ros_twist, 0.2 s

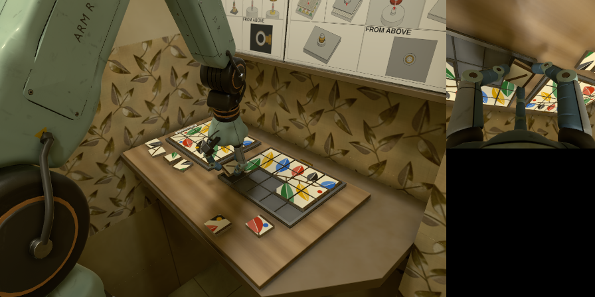R 461 76 861, 10 8 -99, 45 88 12, 45, tips 0 -29 146, 27 14 146, -28 16 146. Base. Camera -68 -288 1294, 70 50 -51, 54 -84 -9

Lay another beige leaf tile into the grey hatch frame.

twist: {linear: {x: 0.020, y: -0.010, z: -0.019}, angular: {x: -0.01, y: -0.06, z: 0.48}}
gripper: {position: 0.030}
thumb: {thumb_x: 0.000, thumb_y: 0.000, thumb_z: 0.000}
index: {index_x: 0.000, index_y: 0.000, index_z: 0.000}
middle: {middle_x: 0.000, middle_y: 0.000, middle_z: 0.000}
cmd_vel: {linear: {x: 0.000, y: 0.000}, angular: {z: 0.00}}
